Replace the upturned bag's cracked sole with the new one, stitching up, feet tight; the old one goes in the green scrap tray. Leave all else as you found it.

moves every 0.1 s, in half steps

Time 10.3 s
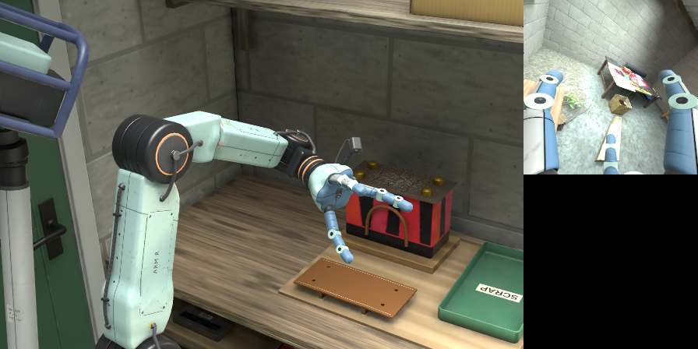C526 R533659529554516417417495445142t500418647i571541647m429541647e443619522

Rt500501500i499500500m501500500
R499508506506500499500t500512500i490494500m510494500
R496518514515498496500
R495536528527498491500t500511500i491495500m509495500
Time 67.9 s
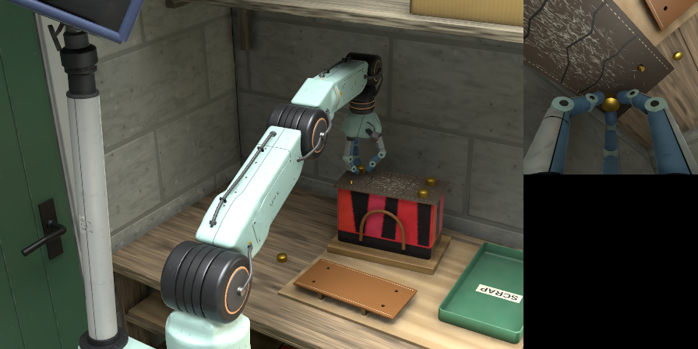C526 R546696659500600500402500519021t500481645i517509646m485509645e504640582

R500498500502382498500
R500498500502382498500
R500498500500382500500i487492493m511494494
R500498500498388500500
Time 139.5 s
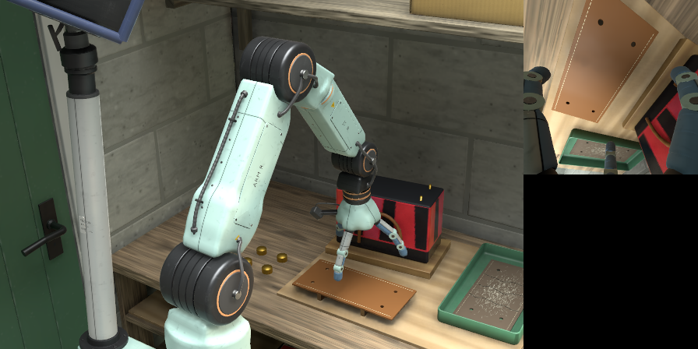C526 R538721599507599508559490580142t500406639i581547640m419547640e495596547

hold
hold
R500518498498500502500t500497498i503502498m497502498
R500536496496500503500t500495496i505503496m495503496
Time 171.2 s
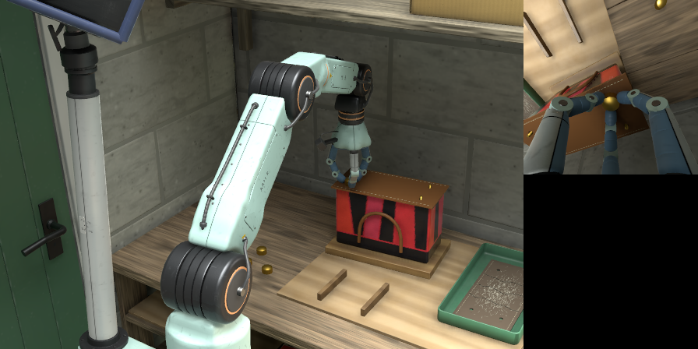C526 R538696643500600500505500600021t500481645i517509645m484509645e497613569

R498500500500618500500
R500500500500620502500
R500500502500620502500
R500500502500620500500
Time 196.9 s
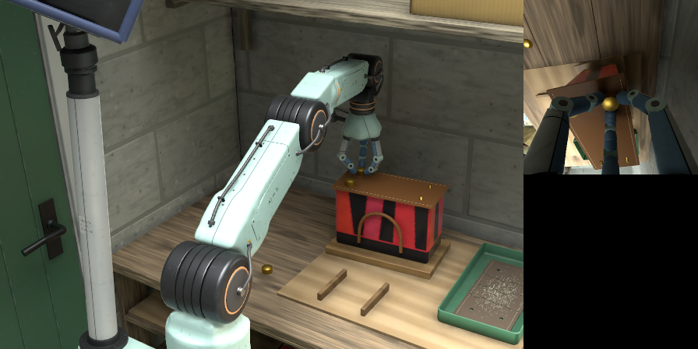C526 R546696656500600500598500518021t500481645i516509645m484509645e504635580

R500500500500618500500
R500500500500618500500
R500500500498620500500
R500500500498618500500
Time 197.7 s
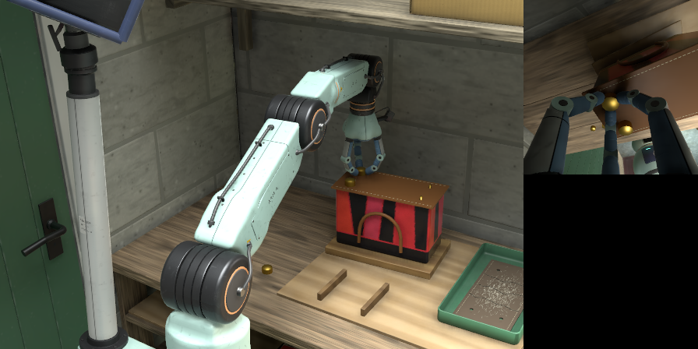C526 R546696656500600500509500400021t500481645i516509645m484509645e504634580

R500500502500568500500m512490493
R500500500500524500500
hold
hold
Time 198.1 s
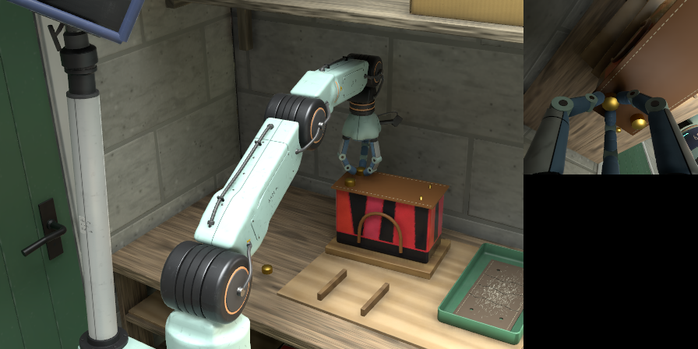C526 R546696656500600501468500405021t500481645i516509645m484509645e503633580

R500496502t500508497i491494496m509493495
R500492502500494500500t500503499i497498499m503498499
R500490500500474500500t500499500i501500500m499500500
R500490500500450500500t500497500i503501500m497501500
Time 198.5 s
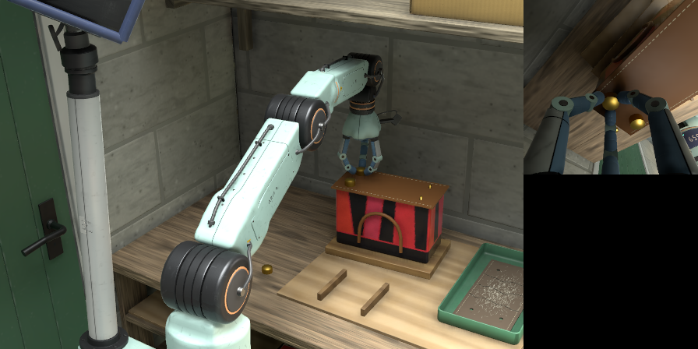C526 R546695656500600500476500403023t500481645i517510646m483509646e504634580

R500492500500420500500t500495500i504502500m497502500
R500498500500396500500t500496500i504502500m497502500
R500500500500386500500t500497500i504502500m497503500
R500500500500384500500t500497501i503502501m497502501
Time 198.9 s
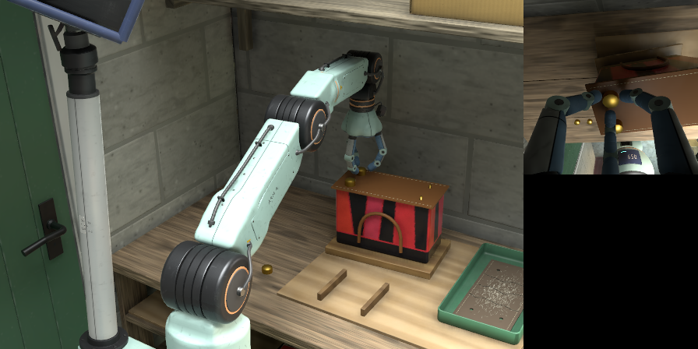C526 R546694656500600500546500411031t500476645i521512646m480511646e504634580

R500500500502384500500m497502501
R500502500502382500500t500498501
R500500500500384500500i501501500m499501500
R500500500500382500500
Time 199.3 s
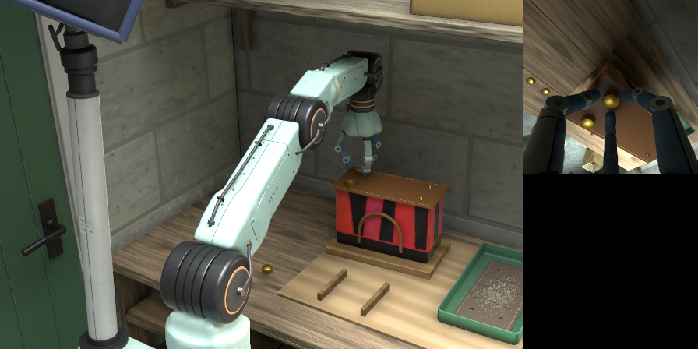C526 R546694656500600500597500477036t500474646i523513647m477513647e504634580

R500500500500382500500
R500500500500384500500
R500500500500382500500
R500500500500384500500
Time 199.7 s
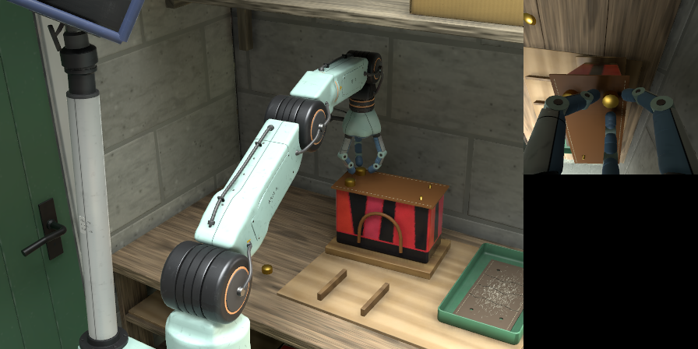C526 R546694656500600500579500561037t500474646i523513647m477513646e504634580

R500500500500384500500
R500500500500382500500
R500500500500382500500
R500500500502382500500t500499500
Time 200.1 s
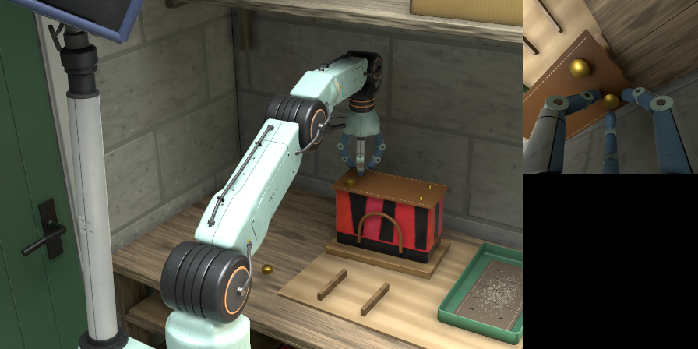C526 R546694656501600500505500600037t500474646i523513647m477513646e503634580

R500500500502382500500
R500500500500384500500
R500500500500382500500
R500500500500382500500
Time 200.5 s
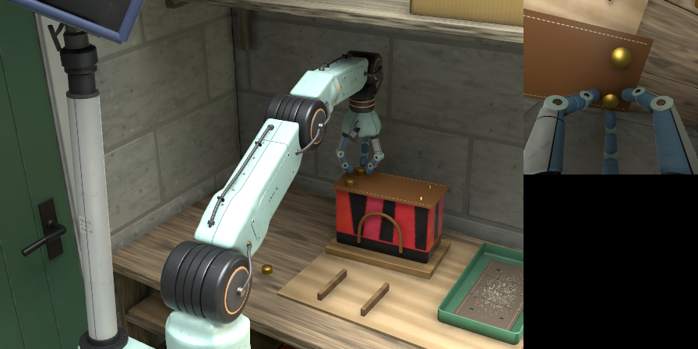C526 R546694656500600500426500567038t500473646i523514647m477513646e504634580

R500500500500384500500
R500500500500382500500
R500500500500382500500
R500502500502382500500
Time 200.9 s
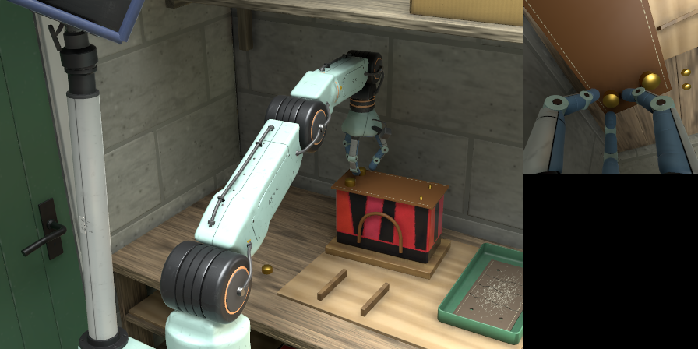C526 R546694656500600500400500498038t500473646i523514647m477513646e504635580

R500508500502382500500
R500510500502390500500
R500508500500432500500
hold
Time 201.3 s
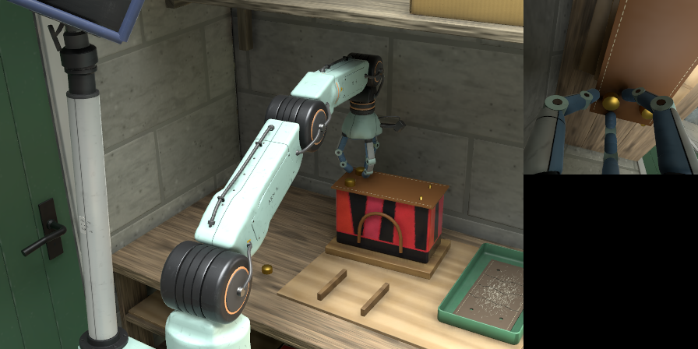C526 R546696656500600500435500424038t500473646i523514647m477513646e504634580

R500500500500496500500
hold
hold
Rt500505500i495497500m505497500
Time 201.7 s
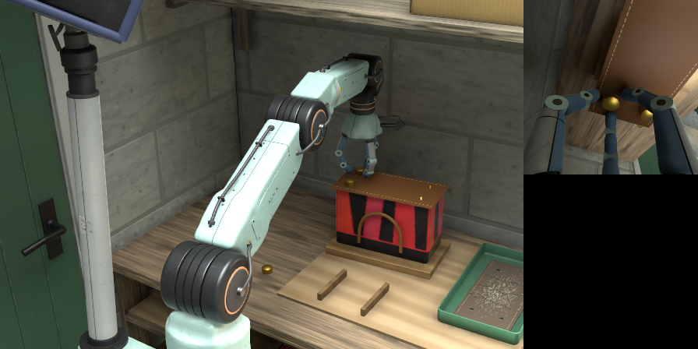C526 R546696656500600500436500423038t500473646i523513647m477513646e504634580

R500500500500502500500t500503500i498499500m501499500
R500500500500504500500t500505498i493496497m507496497
R500500500500506500500t500505500i495497500m504498500
R500500500500518500500i496498500
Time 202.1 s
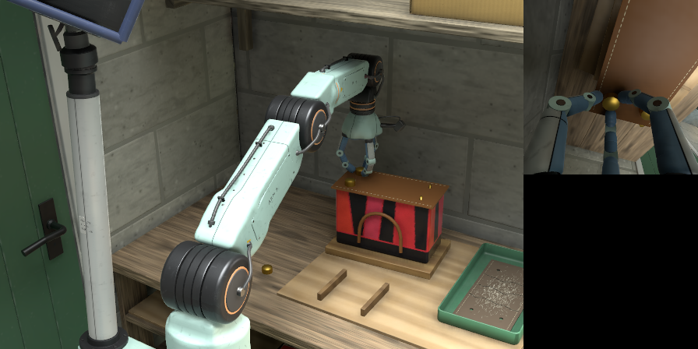C526 R546696656500600500433500426025t500479646i518510646m482510646e504634580

R500500500500536500500t500502501i502501501
R500502500500570500500t500501500i503502500m497501500
R500502500498602500500t500504498i493497497m505496497
R500500500498616500500t500509496i486493494m511493494
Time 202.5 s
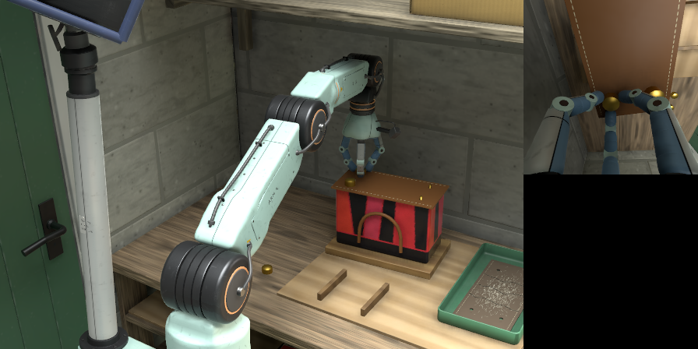C526 R546696656500600500403500475024t500481646i518510646m483510646e504634580

R500500500498620500500t500512495i482490492m516491492
R500500500500620500500t500511495i484491492
R500500500500618500500t500511495
R500500500498618500500
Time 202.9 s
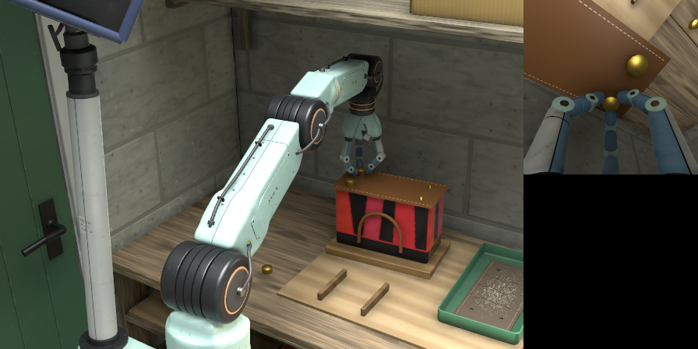C526 R546696656500600500419500559021t500481646i516509646m484509645e504634580

R500500500498618500500
R500500500500620500500m513492493
R500500500500620500500
R500500500500620500500
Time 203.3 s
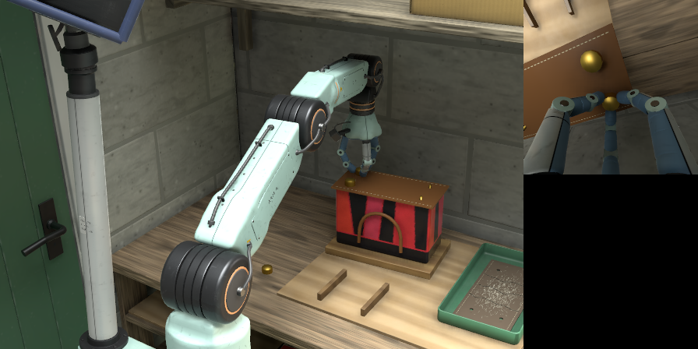C526 R546696656500600500484500599021t500481646i517509646m484509645e504634580

R500500500498618500500
R500500500498618500500
R500500500500618500500
R500500500500618500500
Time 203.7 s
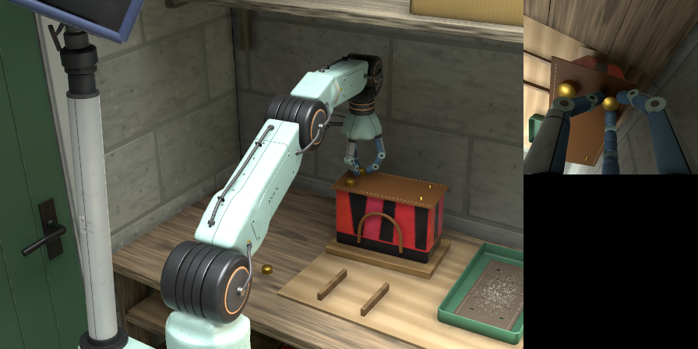C526 R546696656500600500574500568021t500481646i516509646m484509645e504634580

R500500500500620500500
R500500500500620500500
R500500500500618500500
R500500500500620500500
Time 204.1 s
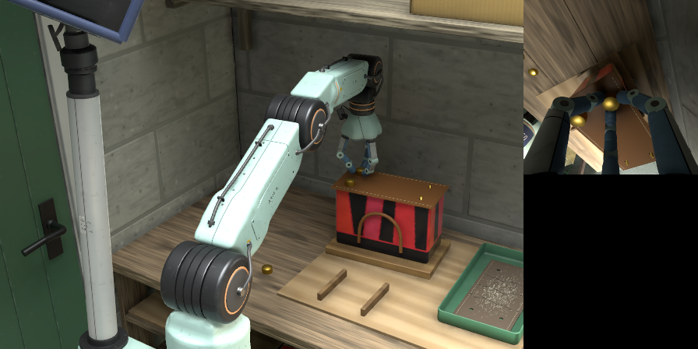C526 R546696656500600500599500485021t500481646i516509646m484509645e504634580

R500500500500618500500m513491493
R500500500500618500500
R500500500498620500500
R500500500498620500500
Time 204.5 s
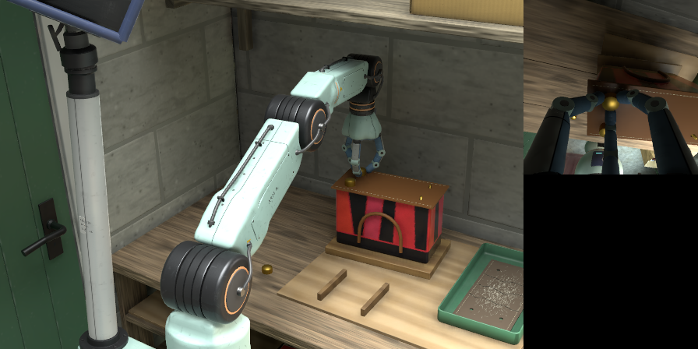C526 R546696656500600500551500414021t500481646i517509646m484509645e504634580

R500500500500620500500
R500500500500618500500
R500500500500610500500i484493492m511490493
R502500500500568500500
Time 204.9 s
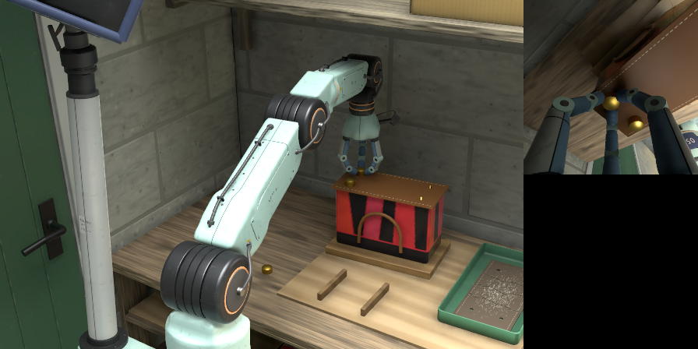C526 R546696656500600500478500402021t500481646i518506646m486511645e503634580

R502500500500524500500i482496492m509487494
hold
R500500500500502500500i481498492
hold
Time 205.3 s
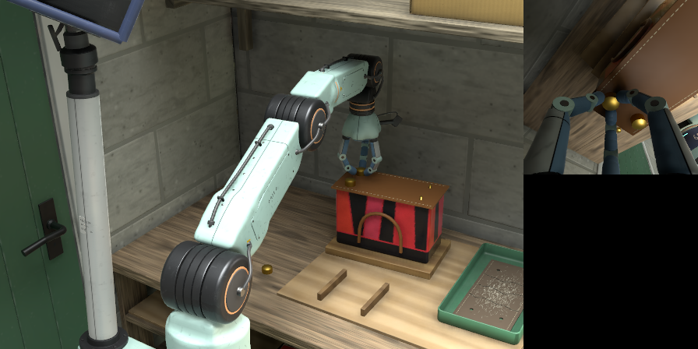C526 R546696656500600500468500405021t500481646i517508646m485509645e504634580

hold
R500496500500498500500t500509496i487496494m508492495
R500492500500492500500t500503499i495499499m503497499
R500490500500474500500t500499500i501500500m499500500
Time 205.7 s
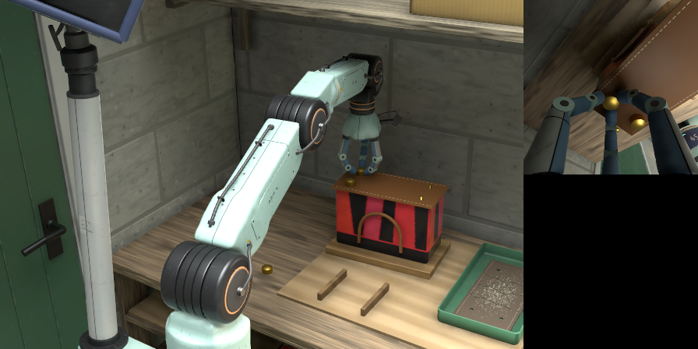C526 R546696656500600500473500404022t500481646i517509646m484510646e504634580

R500488500500454500500t500497500i503501500m497501500
R500492500500428500500t500495500i504502499m496502499
R500498500500408500500t500494500i505503500m494504500
R500500500500402500500i504504501
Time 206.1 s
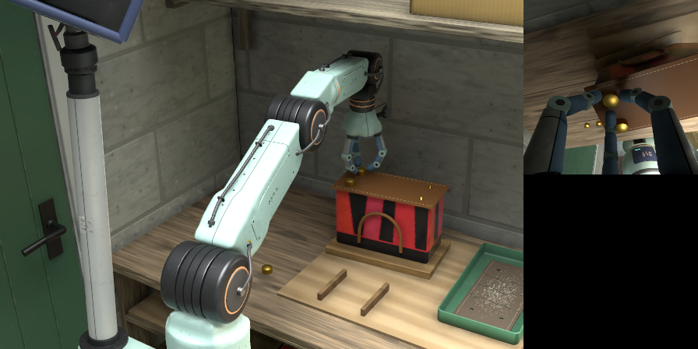C526 R546694656500600500529500404032t500476646i521511646m479512646e504634580

R500500500502400500500t500497501i503503501
R500502500502398500500m498501501
R500500500500398500500
R500500500500400500500
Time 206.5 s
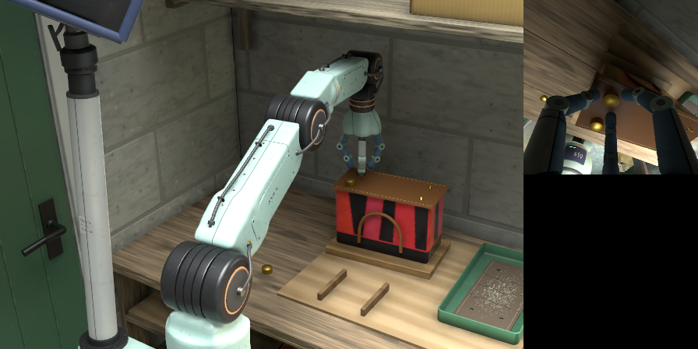C526 R546694656500600500587500450038t500473647i523513647m476514647e504634580

R500500500500400500500
R500500500500398500500
R500502500500398500500
R500508500500398500500
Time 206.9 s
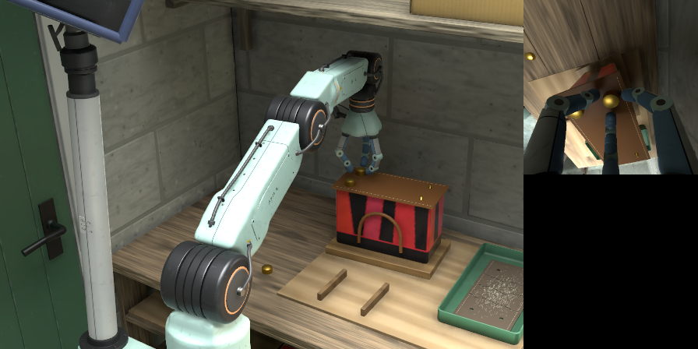C526 R546695656500600500597500524038t500473647i523513647m476514647e504635580

R500512500502408500500
R500508500502442500500
hold
R500500500
